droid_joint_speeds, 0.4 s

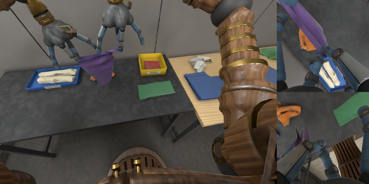R joints 26 105 -74 98 107 -103 -116, 626 -14 341, 0 1 -100, -98 -20 0, 0, tips 0 -3 178, 115 0 177, -13 4 181, -115 0 177. L joints 57 102 -75 110 -69 89 -113, 628 216 297, 4 -20 -98, -98 -19 0, 0, tips 0 9 182, 116 0 177, -3 -8 183, -116 0 177. Torso joints 264. Base. Head -10 54. Camera 109 -11 649, 58 -10 -81, -17 -99 0

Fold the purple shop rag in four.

[-0.08, 0.11, 0.05, -0.12, 0.10, -0.07, -0.01, 1.00, 0.000, 0.000, 0.000, 0.000, 0.000, 0.000, 0.000, 0.000, 0.000, 0.000, 0.000, 0.000, 0.21, -0.30, 0.08, 0.13, 0.03, -0.33, -0.09, 1.00, 0.000, 0.000, 0.000, 0.000, 0.000, 0.000, 0.000, 0.000, 0.000, 0.000, 0.000, 0.000, -0.002, 0.000, 0.000, 0.000, 0.00, 0.00]
